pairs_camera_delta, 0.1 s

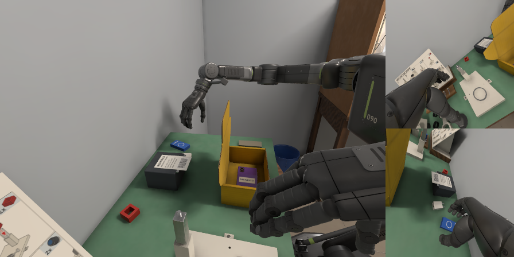R 15 -25 821, 7 90 44, -72 35 -60, 61, tips 15 9 125, 21 85 125, 4 85 125, -13 85 122, -27 84 111. L 139 116 228, -9 86 49, 94 24 -24, 96, tips 15 12 123, 21 -106 124, 4 -106 125, -13 -107 122, -28 -104 102. Base. Camera 471, -7 -89 -44

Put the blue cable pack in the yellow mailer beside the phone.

R: position x=-44 y=+31 z=+22 rotation rx=-0.1 ry=-4.2 rz=-1.7 grip=+1 thumb thumb_x=+0 thumb_y=+0 thumb_z=+0 index index_x=+0 index_y=+0 index_z=+0 middle middle_x=+0 middle_y=+0 middle_z=+0 ring ring_x=+0 ring_y=+0 ring_z=+0 little little_x=-1 little_y=+4 little_z=-1 | L: position x=+0 y=+0 z=+0 rotation rx=+0.1 ry=+0.0 rz=+0.0 | base forward=+0 left=+0 turn_left=+0.0
